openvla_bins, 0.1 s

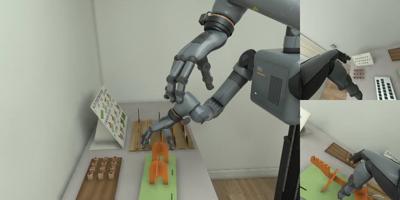R 32 192 969, -5 95 31, -99 -8 7, 96, tips 17 -11 122, 29 104 124, 6 104 126, -17 96 123. L 97 -24 548, 5 94 34, 85 -21 47, 96, tips 17 13 122, 29 -106 123, 6 -107 125, -18 -107 121. Base. Camera 701, -4 -94 -34

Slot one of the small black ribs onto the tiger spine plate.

128 128 128 128 128 128 255 128 128 128 128 128 128 128 128 128 128 128 128 128 128 128 128 128 128 255 128 128 128 128 128 128 128 128 128 128 128 128 128 128 128
